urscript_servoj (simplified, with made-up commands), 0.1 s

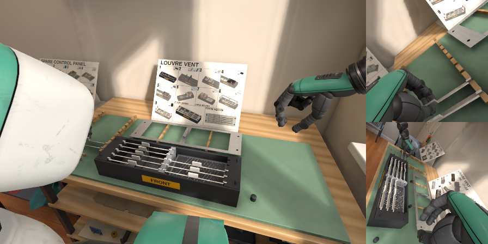R joints 108 93 -64 95 129 -88 -44, 426 -403 263, 11 15 -98, 54 82 19, 15, tips 15 32 124, 23 61 125, 6 62 125, -10 41 66, -21 39 60. L joints 103 70 -93 111 62 -53 43, 586 258 52, 10 -2 -99, -98 14 -10, 2, tips 15 -38 125, 23 -55 126, 7 -55 126, -10 -40 66, -22 -39 60. Torso joints 178. Base. Camera 24 -216 499, 84 12 -52, 14 -99 -1
right: servoj([1.8770, 1.6185, -1.1178, 1.6648, 2.2552, -1.5408, -0.7635])
right: rq_move(216)
right: set_thumb([0.015, 0.032, 0.124])
right: set_index([0.023, 0.061, 0.125])
right: set_middle([0.006, 0.062, 0.125])
right: set_ring([-0.010, 0.041, 0.066])
right: set_little([-0.021, 0.039, 0.060])
left: servoj([1.7968, 1.2166, -1.6306, 1.9351, 1.0768, -0.9210, 0.7497])
left: rq_move(250)
left: set_thumb([0.015, -0.038, 0.125])
left: set_index([0.023, -0.055, 0.126])
left: set_middle([0.007, -0.055, 0.126])
left: set_ring([-0.010, -0.040, 0.066])
left: set_little([-0.022, -0.039, 0.060])
set_torso([0.178])
set_base([0.000, 0.000, 0.0000])

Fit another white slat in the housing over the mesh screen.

right: rq_move(215)
right: set_thumb([0.015, 0.031, 0.124])
right: set_little([-0.022, 0.039, 0.059])
left: servoj([1.7973, 1.2160, -1.6304, 1.9342, 1.0776, -0.9214, 0.7492])
left: rq_move(255)
left: set_thumb([0.016, -0.044, 0.123])
left: set_index([0.023, -0.052, 0.126])
left: set_middle([0.006, -0.051, 0.124])
left: set_little([-0.021, -0.039, 0.059])
